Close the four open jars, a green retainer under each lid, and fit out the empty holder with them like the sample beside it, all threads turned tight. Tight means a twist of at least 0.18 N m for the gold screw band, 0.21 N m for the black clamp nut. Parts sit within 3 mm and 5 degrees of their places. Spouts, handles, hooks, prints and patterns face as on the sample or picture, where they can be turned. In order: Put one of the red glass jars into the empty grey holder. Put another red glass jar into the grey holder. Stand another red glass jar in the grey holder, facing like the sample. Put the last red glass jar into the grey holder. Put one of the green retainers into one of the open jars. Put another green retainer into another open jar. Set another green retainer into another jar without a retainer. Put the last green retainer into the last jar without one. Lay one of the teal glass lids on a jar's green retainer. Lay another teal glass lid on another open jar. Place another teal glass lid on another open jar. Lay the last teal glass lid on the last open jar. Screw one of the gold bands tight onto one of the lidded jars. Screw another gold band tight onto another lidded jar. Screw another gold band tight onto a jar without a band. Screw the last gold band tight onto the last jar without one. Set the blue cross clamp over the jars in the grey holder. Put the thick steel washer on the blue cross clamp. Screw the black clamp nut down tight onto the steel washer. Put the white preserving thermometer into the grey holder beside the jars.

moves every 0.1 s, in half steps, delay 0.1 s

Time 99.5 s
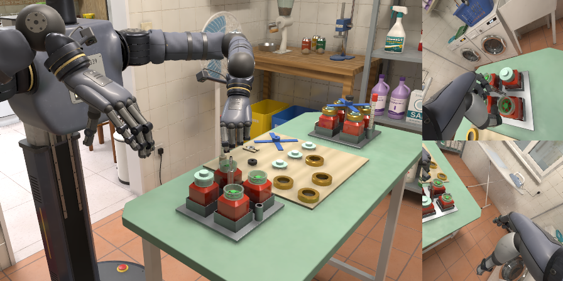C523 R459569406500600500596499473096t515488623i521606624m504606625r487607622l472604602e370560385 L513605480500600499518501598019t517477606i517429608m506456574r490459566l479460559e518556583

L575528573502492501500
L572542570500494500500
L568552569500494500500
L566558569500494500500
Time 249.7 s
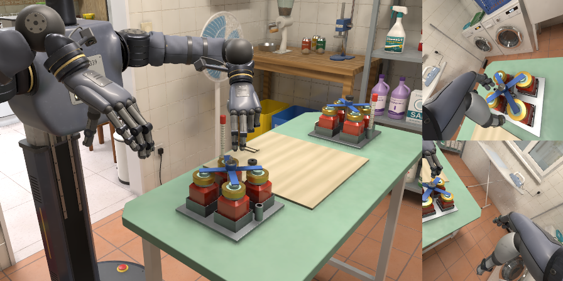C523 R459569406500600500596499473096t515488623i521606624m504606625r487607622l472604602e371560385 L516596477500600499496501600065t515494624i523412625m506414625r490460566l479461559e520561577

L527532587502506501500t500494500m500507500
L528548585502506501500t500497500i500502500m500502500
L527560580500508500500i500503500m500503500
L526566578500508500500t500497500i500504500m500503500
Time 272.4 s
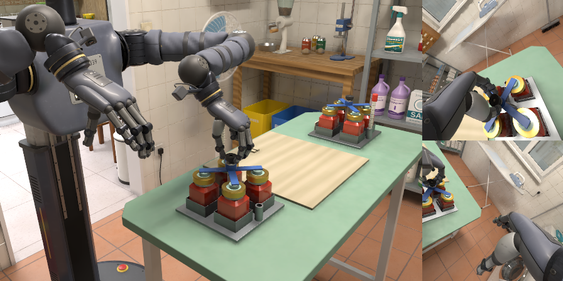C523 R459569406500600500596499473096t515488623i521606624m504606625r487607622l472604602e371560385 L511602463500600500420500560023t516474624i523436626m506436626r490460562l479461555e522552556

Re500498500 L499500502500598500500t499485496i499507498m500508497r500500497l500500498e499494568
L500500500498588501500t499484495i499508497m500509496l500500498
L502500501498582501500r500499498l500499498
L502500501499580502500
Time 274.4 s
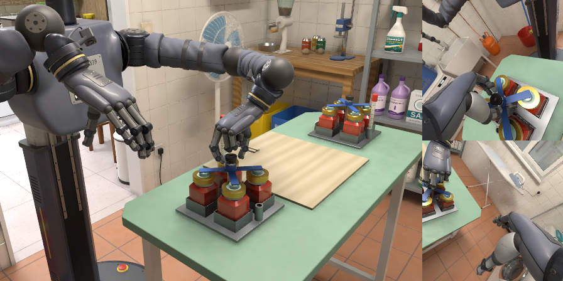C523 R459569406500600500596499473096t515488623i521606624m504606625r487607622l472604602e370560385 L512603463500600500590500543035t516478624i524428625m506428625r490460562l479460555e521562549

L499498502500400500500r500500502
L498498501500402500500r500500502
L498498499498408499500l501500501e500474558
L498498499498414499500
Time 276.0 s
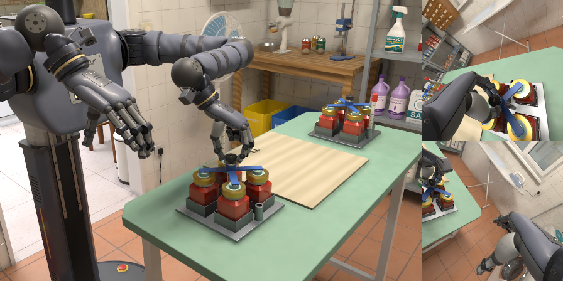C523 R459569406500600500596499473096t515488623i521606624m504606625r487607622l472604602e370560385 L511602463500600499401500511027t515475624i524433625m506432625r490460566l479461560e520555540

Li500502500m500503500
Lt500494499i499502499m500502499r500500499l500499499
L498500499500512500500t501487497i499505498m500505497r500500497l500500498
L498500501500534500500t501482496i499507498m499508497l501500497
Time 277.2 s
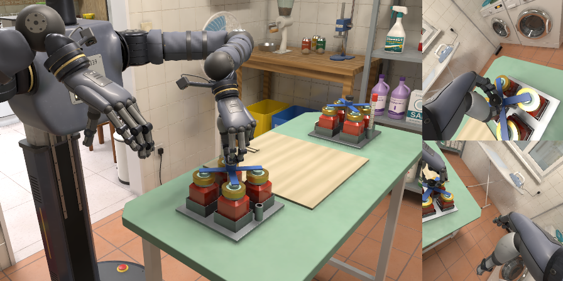C523 R459569406500600500596499473096t515488623i521606624m504606625r487607622l472604602e370560385 L511602463500600501470500595022t516473624i524436625m506436625r491460559l479461554e522553565

L502502501500580500500
L502500501500582500500t498485496r499499498l500499499
L504500501500588500500e500546456
L504502499501596502500
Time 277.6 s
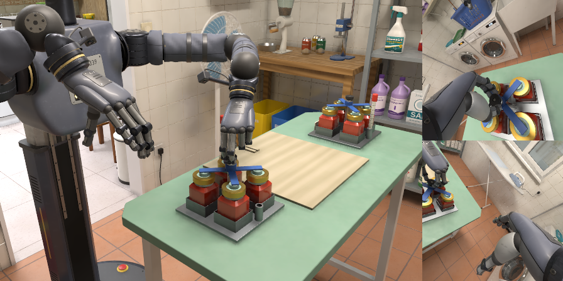C523 R459569406500600500596499473096t515488623i521606624m504606625r487607622l472604602e370560385 L511602463501600500531500595022t517473624i524436625m506436625r490459557l479460552e522556564

L504502499501604502500r500498499l500499499
L502500499500606500500t498488497i499507498m500506498r500499500
L502500499500588500500t499496499i500503499m500502499
L502500499502566501500t500501500i500499500m500499500r500501500l500501501
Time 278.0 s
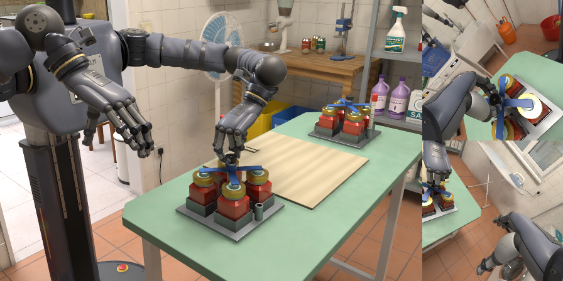C523 R459569406501600499596499473096t515488623i521606624m504606625r487607622l472604602e370560385 L511602463500600499587500549022t517472624i524435625m506436625r490457556l478458551e521563548

L502500501502538501500t499502500i500498500m500498500r500501500
L500500500t499504500i499498500m500497500
Lt499505500i499497500m500496500
L499500502502498501500i500495500m500494500r500501502l501501503
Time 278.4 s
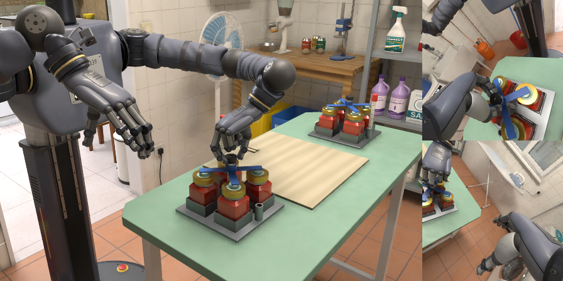C523 R459569406500600500596499473096t515488623i521606624m504606625r487607622l472604602e370560385 L512602463500600499598500520027t517475624i524432625m506433625r490459556l478459551e519563540

L499500502502480501500t499502500i500496500m500496500r500501506
L500500500500456500500t499501500r500500505l501502504e510496546
L500500500500428500500r500500503l501501505
L499500502500404500500r500500502
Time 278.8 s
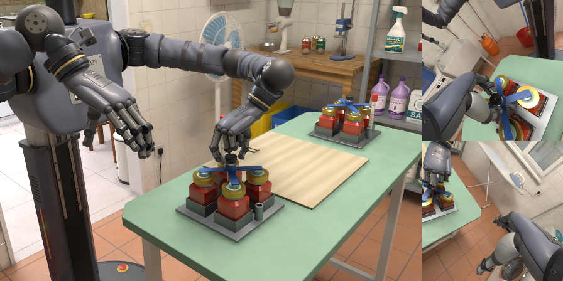C523 R459569406500600500596500473096t515488623i521606624m504606625r487607622l472604602e370560385 L512603463500600500594500535035t516478624i524428625m506428626r490460561l478461555e520563544

L499500504500396500500r500500502
L499498502498400499500r500500502
L498498499498406499500r500500502l500500501e501472556
L498498499498412501500r500500502
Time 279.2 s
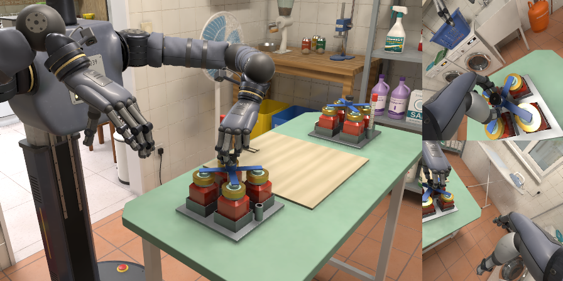C523 R459569406500600500596499473096t515488623i521606624m504606625r487607622l472604602e371560385 L512603463500600501546499589036t515479624i524427625m506428626r490459564l479461559e522562561

L498500499499416502500r500500502e499490518
L498500499500416500500
L500500500500412500500
L500500500500406500500
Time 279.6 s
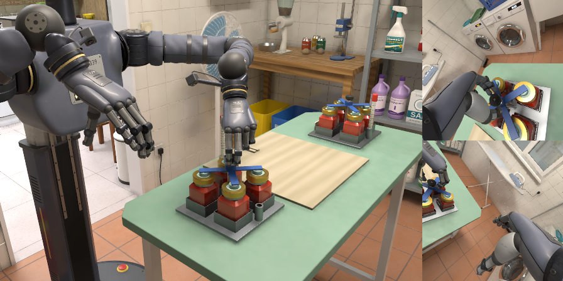C523 R459569406500600500596499473096t515488623i521606624m504606625r487607622l472604602e371560385 L511603463500600500484500599036t515479624i524427625m506428626r490460566l479461559e522558566

L501500498500398500500
L501498498500392500500
L501500498500390500500i500501500m500501500e493494400
L501500498502404499500t500496500i500505500m500505500
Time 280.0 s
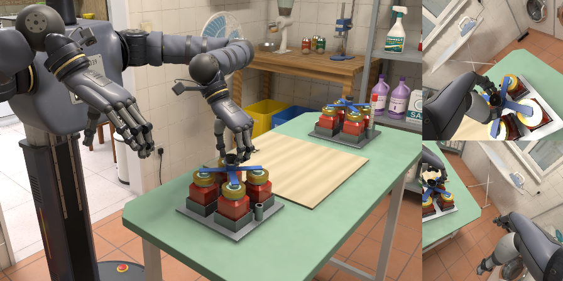C523 R459569406500600500596500473096t515488623i521606624m504606625r487607622l472604602e371560385 L511602463500600499421500561036t515479624i524427625m506428626r490460566l479461559e522558555

L500498500502428499500e488480426
L498500501502456501500t500496500i500505500m500506500
L499498502500480500500t500496500i500505500m500506500e495486480
Li500505500m500506500
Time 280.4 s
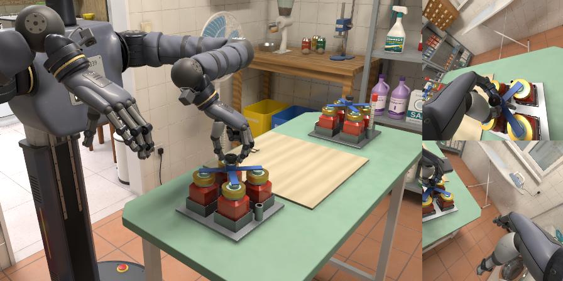C523 R459569406500600500596500473096t515488623i521606624m504606625r487607622l472604602e371560385 L511602463500600500401500511027t515475624i524432625m506433626r490460566l479461559e520555540

Lt500501500i500506500m500500499
Lt500496499i500502499m500503498
Lt500489497i499504498m500506497r500500498l500499498
L500500500502506501500t501482495i499507497m500509497r500500497l501500497
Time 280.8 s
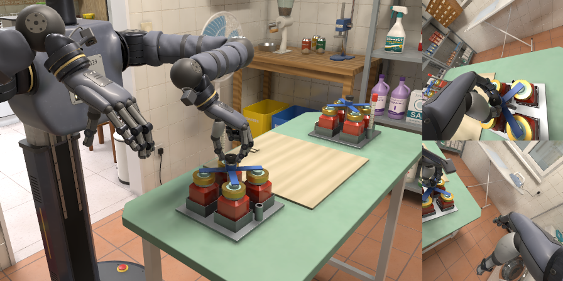C523 R459569406500600500596500473096t515488623i521606624m504606625r487607622l472604602e370560385 L512602463500600500400500508024t515475624i524436626m506435625r490460566l479461559e520554539

L500500500500526500500t501488497i499505498m500507498l501499497
L500500500500550500500i499505499r500500497l501499497
L499500502500578500500r500500497
L500500500500598500500l500500498e511496593
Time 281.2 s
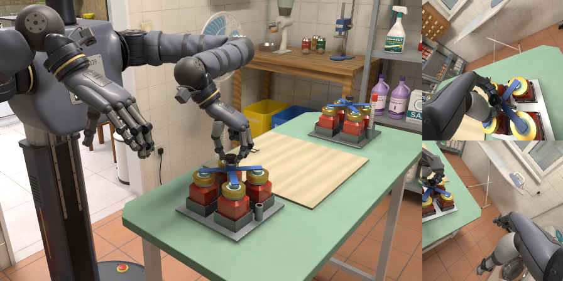C523 R459569406500600500596499473096t515488623i521606624m504606625r487607622l472604602e370560385 L511602463500600500406500535022t516473624i524436625m506436625r490459562l479460555e521554544

L499500502499606502500t500487497r500500497l500500498
L499500502499604502500t500484496i499507498m500507497l500500498e502498582
Re500500500 L500500500498596499500i499508498m500508497r500499497l500499498e498492558
L502500501498586499500t499484496l500499498
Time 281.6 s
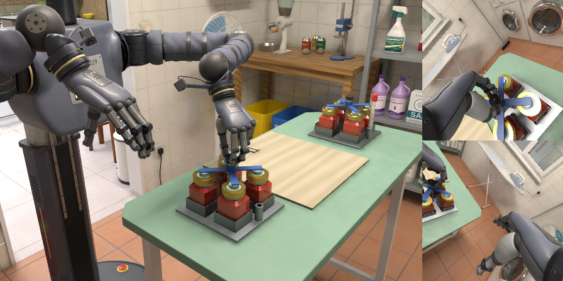C523 R459569406500600500596500473096t515488623i521606624m504606625r487607622l472604602e370560385 L511602463500600501457499590022t517473624i524436625m506436625r490460559l479460553e522554562

L502500501499582502500
L502500501499580502500r499499499l500499499
L502500501499580502500
L502500499500588500500e500548463
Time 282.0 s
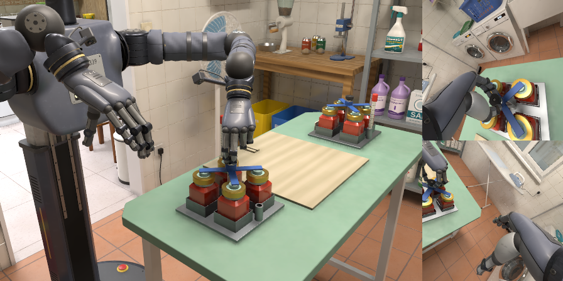C523 R459569406500600500596499473096t515488623i521606624m504606625r487607622l472604602e370560385 L511602463500600500517500599022t517473624i524436626m506436625r490458557l478459551e522554566

L502502499500598500500i499508497r500499499
L502502501501604502500
L502502499502608501500
L501500498502598501500t499493498i499505499m500504498
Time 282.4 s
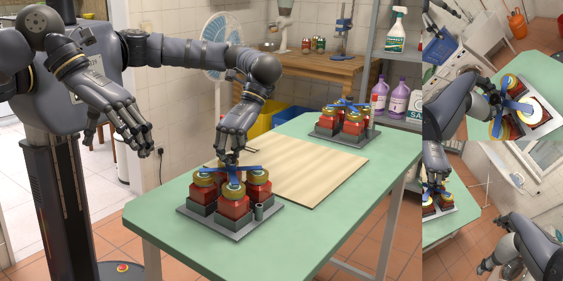C523 R459569406500600499596499473096t515488623i521606624m504606625r487607622l472604602e371560385 L512602463500600500579500562022t517472624i524435625m506436625r490457556l478458551e521562555

L500500500502576501500t500501500i500501500m500501500
L502500501502550501500t499502500i500499500m500499500
Lt499503500i500498500m500497500
L499500502502506501500t499504500i499497500m500496500
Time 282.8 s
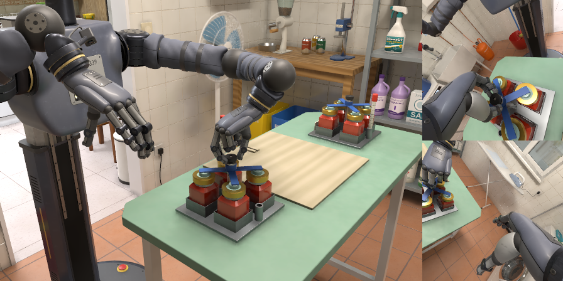C523 R459569406500600500596499473096t515488623i521606624m504606625r487607622l472604602e371560385 L512602463500600499599500517025t517474624i525433626m506434626r490457556l478458551e519563539

L499500502t499505500i499494500m500493500r500501502l500501501
L499500502500488500500t499503500r500503504l500500503
L500500500500466500500i500497500m500497500r500502506l500501503e508500531
L500500500500438500500t499500500r500501504l501502506
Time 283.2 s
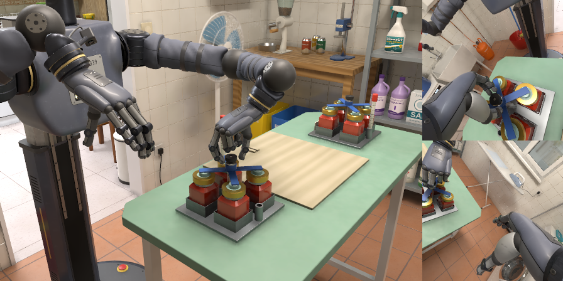C523 R459569406500600500596500473096t515488623i521606624m504606625r487607622l472604602e371560385 L512603463500600500597500523036t516479624i524427626m506428626r490460559l478459553e519563539

L499500502500410500500t499500500e513498587
L499500504500398500500r500500502l500500503
L499498502500398500500r500500502l500500502
L498498499498402501500r500500502
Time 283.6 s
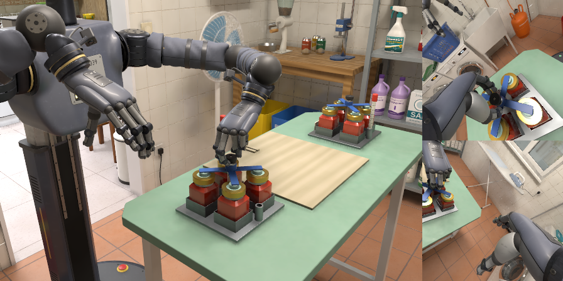C523 R459569406500600500596500473096t515488623i521606624m504606625r487607622l472604602e371560385 L512603463501600501555499584036t516479624i524427626m506427626r490460563l478460558e522562559

L498498499498408501500r500500502
L498500499500414500500r500500502
L498500499500414500500
L500500500500412500500
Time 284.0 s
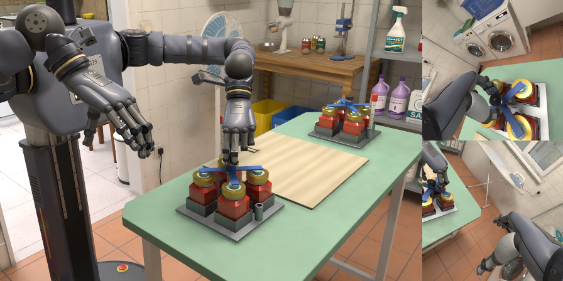C523 R459569406500600500596500473096t515488623i521606624m504606625r487607622l472604602e371560385 L512603463500600501499500600036t516479624i524427626m506427626r490460565l478461559e521559566

L500500500500410500500
L501500498500404500500
L501500498500396500500
L501500498500392500500
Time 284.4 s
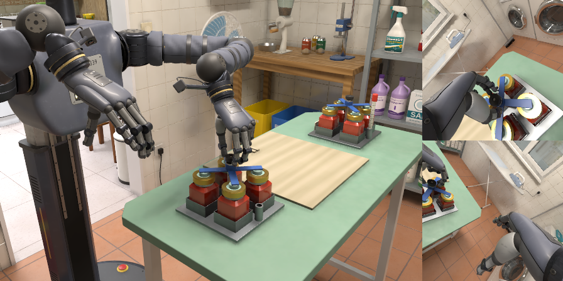C523 R459569406500600500596500473096t515488623i521606624m504606625r487607622l472604602e371560385 L512603463500600500435500576036t515479624i524427626m506427626r490460566l478461559e522558561

L499498498500396500500t500495500i500506500m500506500
L498498499501414498500e489490420
Re502502501 L500500500502438499500i500506500m500506500e490472439
L500500500502468501500t499496500i500506500m500506500
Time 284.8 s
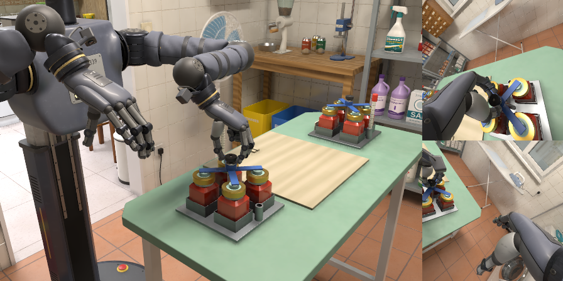C523 R459569406500600500596499473096t515488623i521606624m504606625r487607622l472604602e370560385 L511602463500600499402500518027t515475624i524432626m506433626r490460566l478461559e520558543

L499500502502490501500t500501500i500506500m500506500
Li500504500m500501499
Lt501493499i499503499m500504498r500500499
L498502501500506500500t501484496i499505498m500506497r500500497l501500498
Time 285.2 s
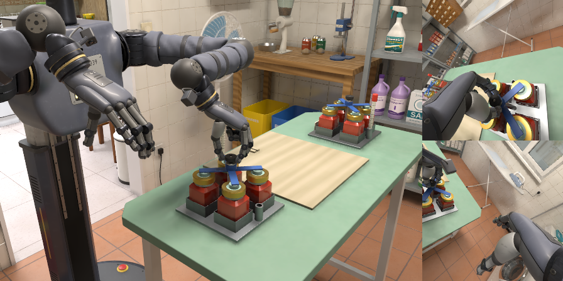C523 R459569406500600500596500473096t515488623i521606624m504606625r487607622l472604602e371560385 L512602463500600500400500509025t515476625i524437626m506435626r490460566l478461559e520555539

L498500501500526500500t501483496i499506498m500507497
L499500502500550500500t501488497i499506498r500500497l501500497
L502500501500580500500r500500497e512490574
L502500501500600500500l500500498
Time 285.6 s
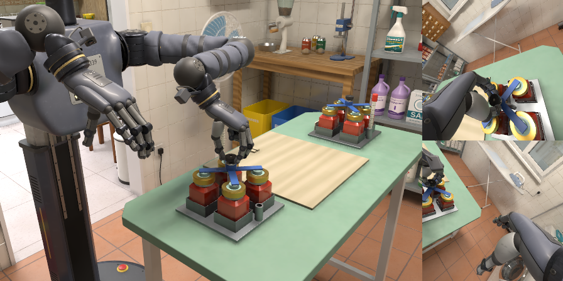C523 R459569406500600500596499473096t515488623i521606624m504606625r487607622l472604602e371560385 L511603463500600500406500535022t516473624i524436626m507435625r490460562l479461556e521555544

L499500502499606502500t500487496r500500497l500500498
L501500502499606502500t499484496i499507498m499507498l500500498e500496579
L501500502498596499500t499483495i499509497m499508497r500499497l500499498
L502500501498586499500l500499498e498494535
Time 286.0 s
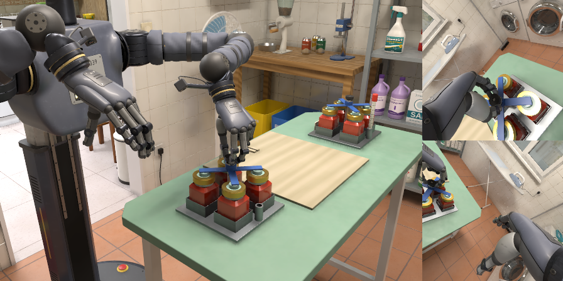C523 R459569406500600500596499473096t515488623i521606624m504606625r487607622l472604602e371560385 L511603463500600501458499591022t517473624i524436626m506436625r490460559l479460554e522554562

L504500501499582502500i498509497r500499498l500499498
L504500501499582502500
L504500501500582500500
L504500499500588500500r499499499l500499499e500548463
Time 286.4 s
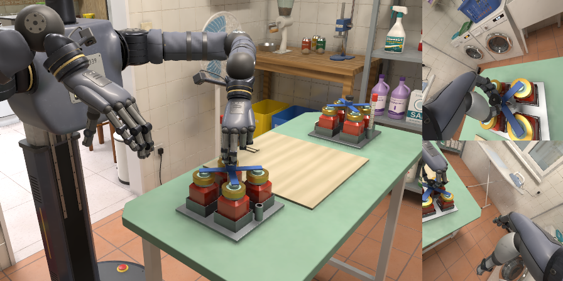C523 R459569406500600500596499473096t515488623i521606624m504606625r487607622l472604602e370560385 L511603463500600500519500598022t516472624i524436625m506436625r490459557l478459552e522554566

L504500499499598502500
L504500501501606502500t498485496r500499499
L504500499502610501500
L502500499500600500500t499493498i499505499m500504499r500499500
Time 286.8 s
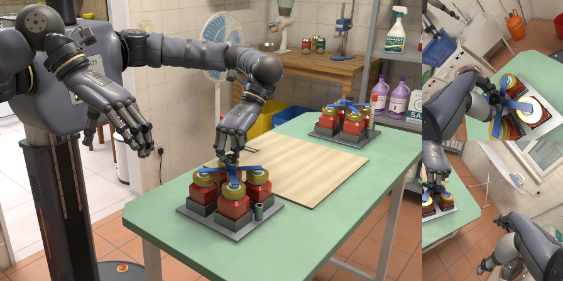C523 R459569406501600499596499473096t515488623i521606624m504606625r487607622l472604602e371560385 L512603463500600500580500559021t517472624i524435625m506435625r490458556l478458551e521562554

L502500499500578500500t500501500i500501500m500501500r499500500
L502498501502548501500t500502500i500499500m500499500
L502500501502522501500t499503500i500498500m500497500r500501500
L502500501t499504500i500497500m500496500
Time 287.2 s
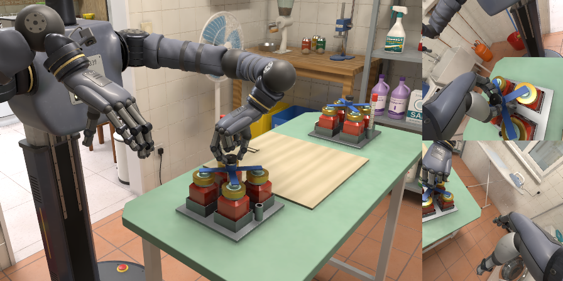C523 R459569406500600500596499473096t515488623i521606624m504606625r487607622l472604602e371560385 L512603463500600499599500514025t517474624i524433626m506434626r489458556l478458551e519563539

Lt499504500i500495500m500494500r500500502l500501501
L499498502502486501500t499503500i499495499r500499504l501503503
L498500499500464500500t499502500r500501506l500501504
L500500500500438500500i500499500m501499500r500501503l500501503e512504562
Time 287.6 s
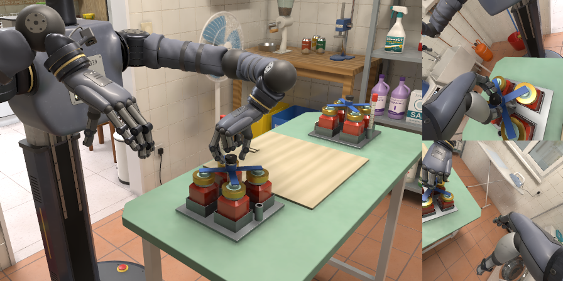C523 R459569406500600500596499473096t515488623i521606624m504606625r487607622l472604602e371560385 L512603463500600500598500521035t516478624i524428625m506428625r490458559l478460553e519563539

L501500502500412500500r500500502l500500502
L501500504500396500500r500500502l500500503e510494596
L498500501500396500500
L498498499498400499500r500500502l501500502
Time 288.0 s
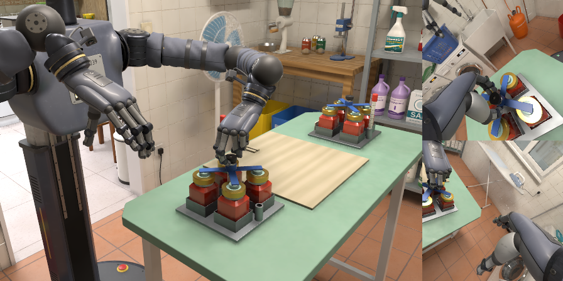C523 R459569406500600500596500473096t515488623i521606624m504606625r487607622l472604602e371560385 L512603463500600501564499577036t516479624i524427626m507428625r490459563l478460557e521563555

L498500499498408501500r500500502l501500502
L498498499498412501500r500500502
L498500499500414500500
L498500499500412500500
